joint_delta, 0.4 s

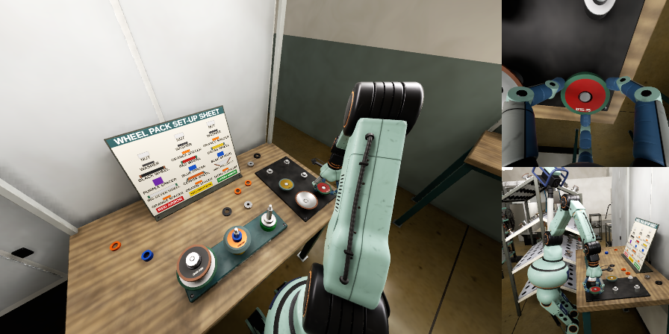R joints 59 35 102 11 39 46, 246 -436 896, 1 -1 -100, -39 -92 0, 69, tips 0 -43 146, 37 21 146, -36 21 145. Torso joints 281. Base. Head -36 44. Camera 38 161 1536, 58 -43 -69, -59 -80 0

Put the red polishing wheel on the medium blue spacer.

R500455509492536510486t500514497i483490496m517490496 B500500500
